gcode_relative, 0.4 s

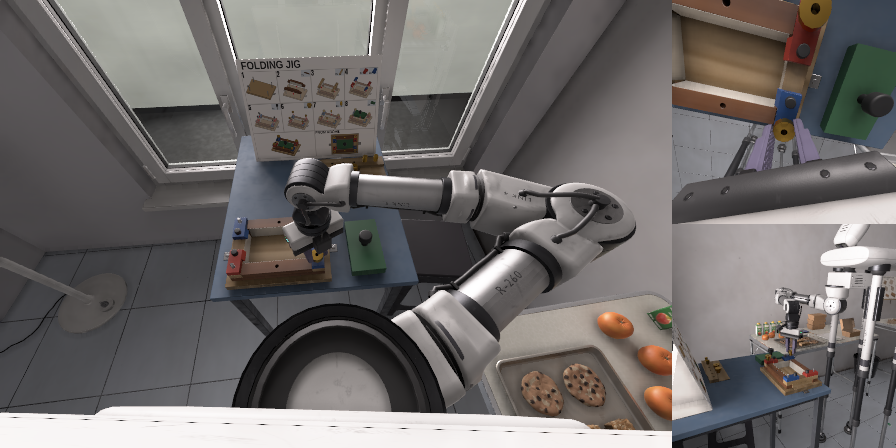R 527 52 96, 0 1 -100, 53 -85 -1, 27. Base. Head 1 55. Camera 242 2 619, 58 1 -82, 2 -100 0

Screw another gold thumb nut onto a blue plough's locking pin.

G91 G1 X0.5 Y0.3 Z-0.2 A0.0 B0.9 C-49.2 S14.4
